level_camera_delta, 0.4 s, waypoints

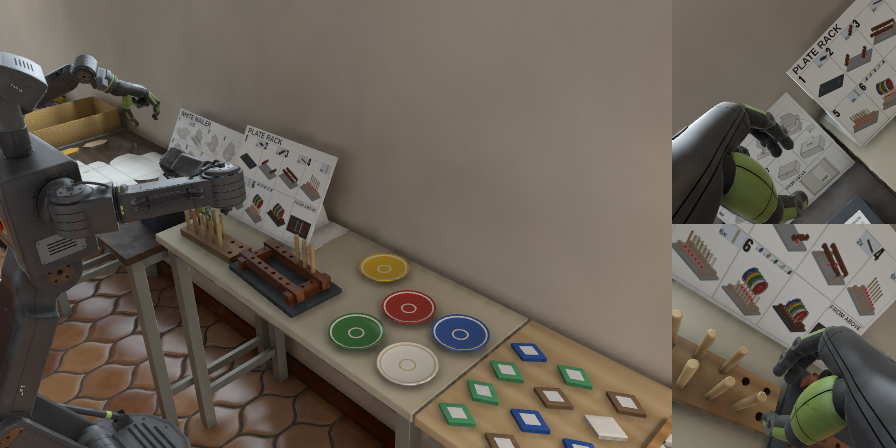R -374 854 1594, 0 100 0, 77 0 64, 36, tips 15 21 125, 24 72 125, 7 73 125, -10 40 66, -21 39 60. L -610 652 1846, 16 98 8, -86 18 -48, 44, tips 15 -17 124, 24 -76 126, 6 -76 125, -10 -40 66, -22 -39 59. Base. Camera 998, -2 49 87, 100 3 0

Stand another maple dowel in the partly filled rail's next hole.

R494503504500500500501t500500500i500500500m500501500r500500500l500500500 L501499499500500500501t500500500i500500499m500500500r500500500l501500500 B500500500
